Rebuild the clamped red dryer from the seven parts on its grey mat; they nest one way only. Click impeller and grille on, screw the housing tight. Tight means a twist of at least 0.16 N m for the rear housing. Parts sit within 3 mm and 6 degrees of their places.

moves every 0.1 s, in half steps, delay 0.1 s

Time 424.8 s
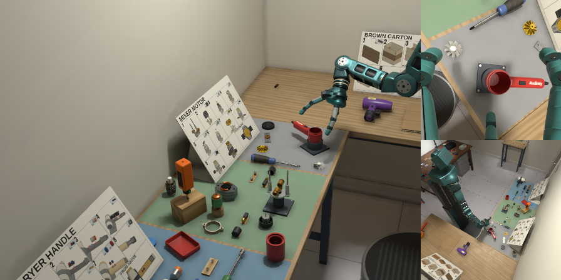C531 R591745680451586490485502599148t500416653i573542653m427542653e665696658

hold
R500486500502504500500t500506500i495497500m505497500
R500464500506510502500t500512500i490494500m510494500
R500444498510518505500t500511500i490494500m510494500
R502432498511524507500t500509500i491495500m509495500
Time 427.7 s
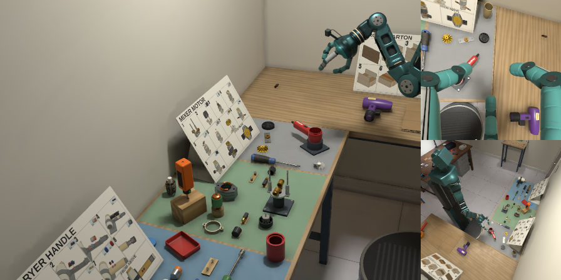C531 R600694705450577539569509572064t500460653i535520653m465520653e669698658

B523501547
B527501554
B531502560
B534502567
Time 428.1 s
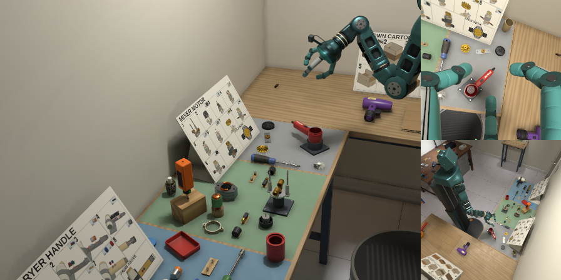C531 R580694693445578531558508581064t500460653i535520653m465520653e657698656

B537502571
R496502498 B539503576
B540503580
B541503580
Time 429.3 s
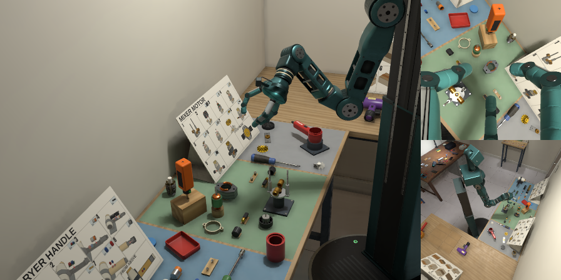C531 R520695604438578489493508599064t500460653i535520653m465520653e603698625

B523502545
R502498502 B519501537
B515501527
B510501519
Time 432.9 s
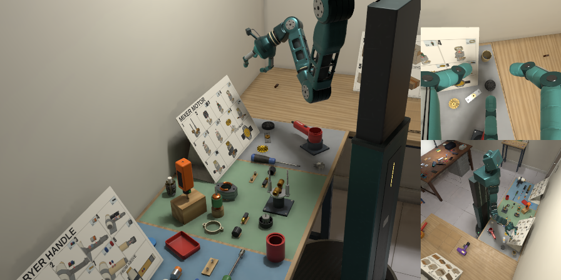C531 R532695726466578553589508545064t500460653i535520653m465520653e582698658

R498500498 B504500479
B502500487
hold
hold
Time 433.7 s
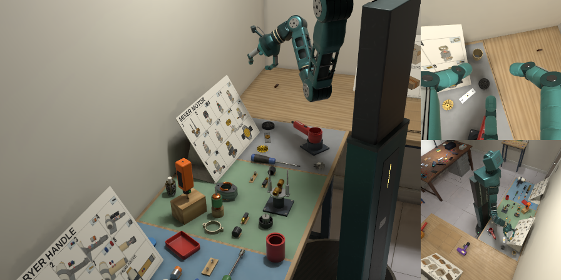C531 R536695731469578555591508540064t500460653i535520653m465520653e583698661

hold
hold
R500502500
R500512500e500512500
R500528500e500530500
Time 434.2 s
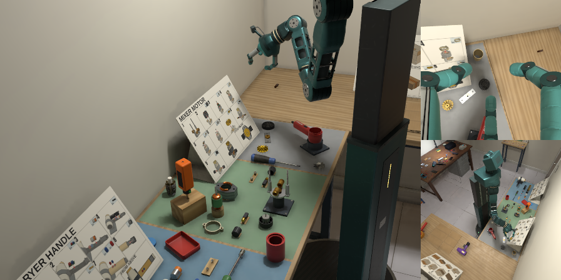C531 R536695731468578555591508541064t500460653i535520653m465520653e583698661

R500542500e500542498
R500550500e502544494
R500550500e502544494
R500546500e500542496
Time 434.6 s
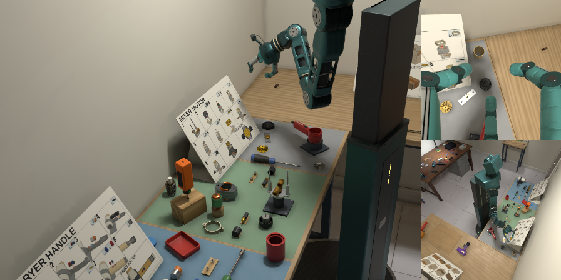C531 R536705731468578554591508541064t500460653i535520653m465520653e583705660

R500540500e500540500
R500538500e500540502
R500540500e500542500
R500542500e500542500
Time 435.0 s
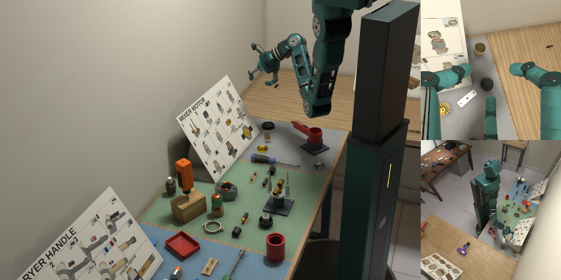C531 R536714731468578554591508541064t500460653i535520653m465520653e583714660

R500540500e500542500
R500532500e498540506
R500520500e497530510
hold
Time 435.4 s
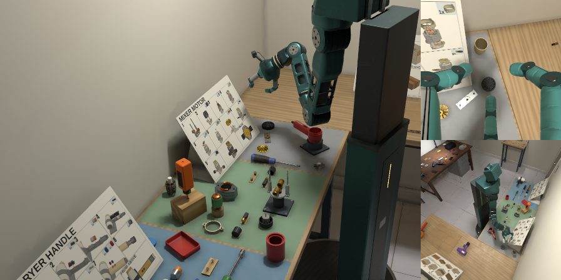C531 R536722731468578554591508541064t500460653i535520653m465520653e583725661

R500500500
hold
hold
hold
R498496522496502500500
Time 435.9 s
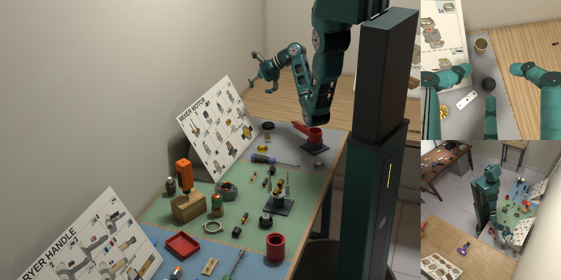C531 R536722731468578554591508541064t500460653i535520653m465520653e583725661

R496492548490506497500
R490490573484512495500
R481494587478516494500
R463506583476520498500
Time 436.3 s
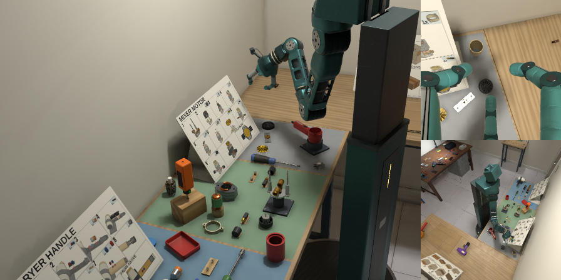C531 R535721740472582550593509536064t500460653i535520653m465520653e580721672

R446522568478522502500
R446540544476520500500
R454552522472518498500
R461558513470518494500
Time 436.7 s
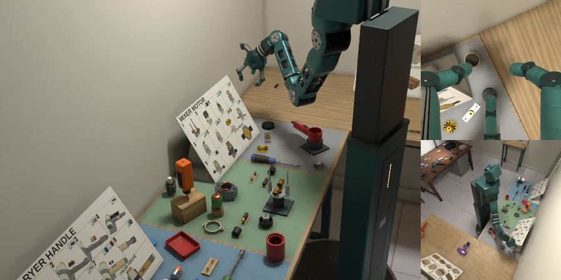C531 R525727755481592535597513518064t500460653i535520653m465520653e571712686

R467560509471518492500
R469562508471516490500
R469564506473516490500
R472564504475514488500
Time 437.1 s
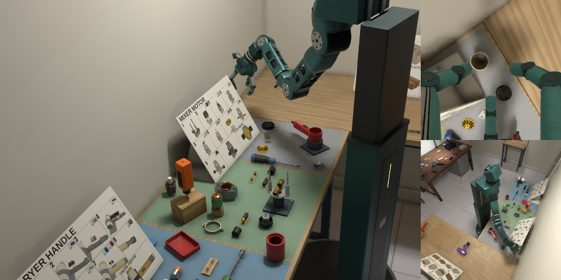C531 R518739756490598518599510504064t500460653i535520653m465520653e567708690

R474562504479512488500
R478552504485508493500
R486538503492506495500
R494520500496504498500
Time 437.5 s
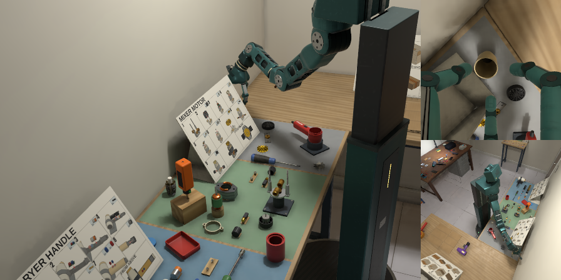C531 R513752757499600501600501494064t500460653i535520653m465520653e561701696

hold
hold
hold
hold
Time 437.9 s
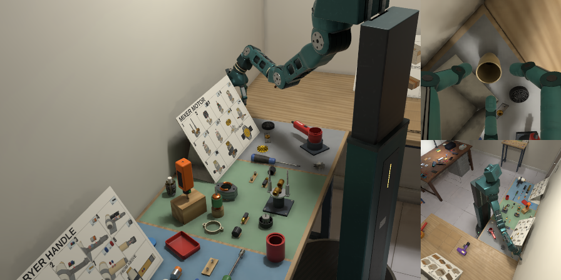C531 R512754757500600500600500492064t500460653i535520653m465520653e560700697

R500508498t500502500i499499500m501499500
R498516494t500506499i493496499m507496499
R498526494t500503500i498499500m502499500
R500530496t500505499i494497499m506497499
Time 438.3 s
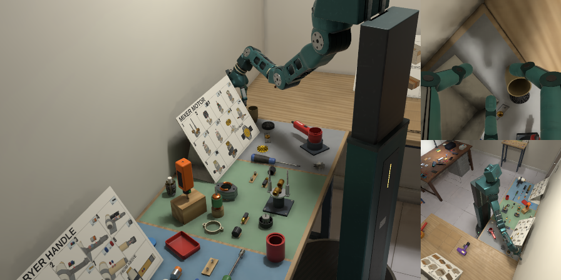C531 R512756756500600500600500492060t500462653i533519652m467519652e560700696

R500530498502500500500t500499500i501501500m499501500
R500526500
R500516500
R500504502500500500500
